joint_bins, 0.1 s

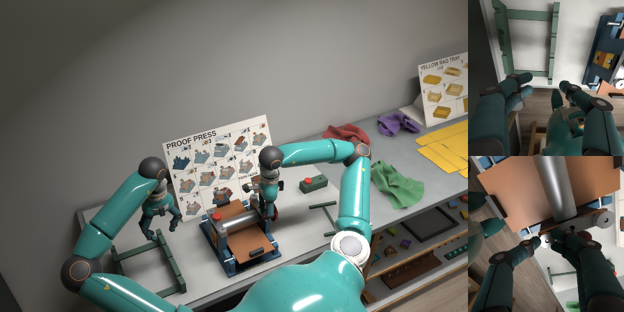R joints 128 78 -66 124 -62 99 -75, 383 -172 161, 1 -1 -100, 90 -43 1, 14, tips 0 -16 145, 12 15 146, -12 15 147. L joints 133 70 -67 102 -62 108 -28, 448 168 221, -1 1 -100, -12 -99 -1, 42, tips 0 30 145, 12 -29 147, -12 -29 147. Torso joints 376. Base. Camera -372 443 1177, 65 -42 -63, -54 -84 0

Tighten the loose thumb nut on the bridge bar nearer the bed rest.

133 129 121 128 129 125 169 0 128 128 128 128 128 128 128 128 128 128 128 128 128 128 128 128 85 128 128 128 128 128 128 128 128 128 128 128 128 128
